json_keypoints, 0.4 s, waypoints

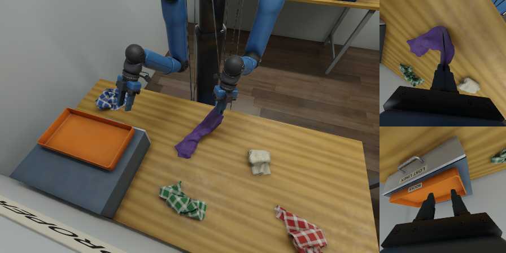R 339 -487 256, 43 -44 -79, 72 69 0, 40. L 399 -66 188, 23 -22 -95, -4 97 -24, 5. Base. Camera 900 -262 885, -54 5 -84, 16 99 -4
{"right": {"points": [287.6, -433.3, 350.8, 317.2, -507.4, 256.3, 360.6, -465.9, 256.4]}, "left": {"points": [370.8, -39.9, 301.2, 398.4, -54.4, 184.7, 399.4, -78.2, 190.5]}, "base": [0.0, 0.0, 0.000]}

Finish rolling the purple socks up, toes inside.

{"right": {"points": [287.7, -433.3, 350.7, 317.3, -507.5, 256.2, 360.7, -466.0, 256.3]}, "left": {"points": [380.0, -12.4, 266.6, 400.9, -17.7, 147.9, 400.7, -42.2, 151.6]}, "base": [0.0, -0.1, 0.000]}
